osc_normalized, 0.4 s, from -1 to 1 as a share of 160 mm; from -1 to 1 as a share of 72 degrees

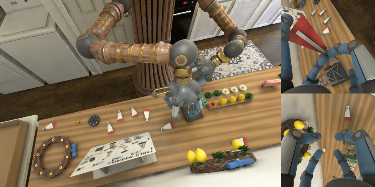R 818 -91 1185, 32 6 -94, -69 70 -19, 56, tips 0 -38 179, 37 0 179, 0 37 178, -37 0 179. L 612 23 1068, 6 -76 -65, -99 -14 7, 3, tips 0 11 162, 117 0 177, 0 -12 162, -115 0 177. Base. Camera 989 -268 1754, -47 2 -88, 20 98 -9

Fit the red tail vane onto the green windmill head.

[0.000, 0.000, 0.000, 0.000, 0.000, 0.000, 0.43, 0.000, 0.000, 0.000, 0.000, 0.000, 0.000, 0.000, 0.000, 0.000, 0.000, 0.000, 0.000, 0.127, 0.145, 0.171, -0.113, 0.169, 0.116, 1.00, 0.000, 0.000, 0.000, 0.000, 0.000, 0.000, 0.000, 0.000, 0.000, 0.000, 0.000, 0.000, 0.000, 0.000, 0.000]
